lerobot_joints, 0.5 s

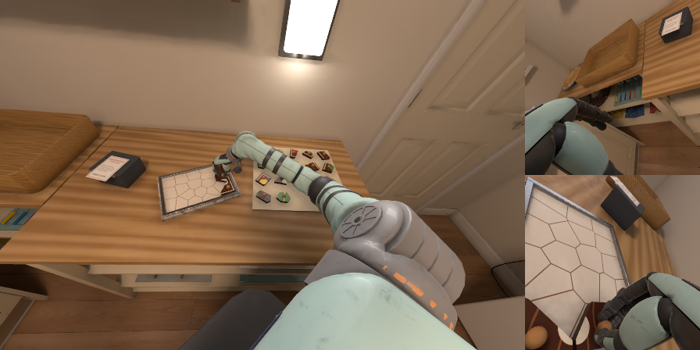R joints 33 45 -16 87 78 -76 9, 563 -296 38, 0 0 -100, 86 50 0, 7, tips 12 28 104, 19 47 105, 5 49 105. L joints -51 93 72 125 111 -77 52, 375 417 302, 0 0 -100, -100 0 0, 81, tips 13 10 103, 18 -89 104, 3 -90 105. Torso joints 234. Base. Head -42 42. Camera 125 -56 578, 46 -50 -73, -67 -74 9
{"right_j1.pos": 32.8, "right_j2.pos": 44.6, "right_j3.pos": -15.5, "right_j4.pos": 87.5, "right_j5.pos": 77.7, "right_j6.pos": -75.6, "right_j7.pos": 9.1, "right_grip.pos": 8, "right_thumb_x.pos": 12.0, "right_thumb_y.pos": 28.5, "right_thumb_z.pos": 104.1, "right_index_x.pos": 19.3, "right_index_y.pos": 46.9, "right_index_z.pos": 105.0, "right_middle_x.pos": 4.7, "right_middle_y.pos": 48.6, "right_middle_z.pos": 105.0, "left_j1.pos": -50.9, "left_j2.pos": 92.9, "left_j3.pos": 72.4, "left_j4.pos": 124.8, "left_j5.pos": 110.9, "left_j6.pos": -76.6, "left_j7.pos": 51.6, "left_grip.pos": 100, "left_thumb_x.pos": 12.7, "left_thumb_y.pos": 10.4, "left_thumb_z.pos": 103.3, "left_index_x.pos": 17.8, "left_index_y.pos": -89.1, "left_index_z.pos": 104.3, "left_middle_x.pos": 3.5, "left_middle_y.pos": -89.5, "left_middle_z.pos": 105.2, "t1.pos": 233.6, "forward.pos": 0.0, "left.pos": 0.0, "turn_left.pos": 0.0, "pan.pos": -42.2, "tilt.pos": 41.6}

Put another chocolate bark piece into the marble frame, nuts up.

{"right_j1.pos": 32.8, "right_j2.pos": 44.6, "right_j3.pos": -15.5, "right_j4.pos": 87.3, "right_j5.pos": 77.8, "right_j6.pos": -75.6, "right_j7.pos": 8.9, "right_grip.pos": 16, "right_thumb_x.pos": 11.9, "right_thumb_y.pos": 24.8, "right_thumb_z.pos": 104.4, "right_index_x.pos": 19.7, "right_index_y.pos": 50.7, "right_index_z.pos": 105.3, "right_middle_x.pos": 4.7, "right_middle_y.pos": 52.3, "right_middle_z.pos": 105.4, "left_j1.pos": -50.9, "left_j2.pos": 93.0, "left_j3.pos": 72.4, "left_j4.pos": 124.8, "left_j5.pos": 110.9, "left_j6.pos": -76.6, "left_j7.pos": 51.7, "left_grip.pos": 100, "left_thumb_x.pos": 12.7, "left_thumb_y.pos": 10.4, "left_thumb_z.pos": 103.3, "left_index_x.pos": 17.8, "left_index_y.pos": -89.1, "left_index_z.pos": 104.3, "left_middle_x.pos": 3.5, "left_middle_y.pos": -89.5, "left_middle_z.pos": 105.2, "t1.pos": 233.6, "forward.pos": 0.1, "left.pos": 0.2, "turn_left.pos": 0.0, "pan.pos": -42.2, "tilt.pos": 41.6}
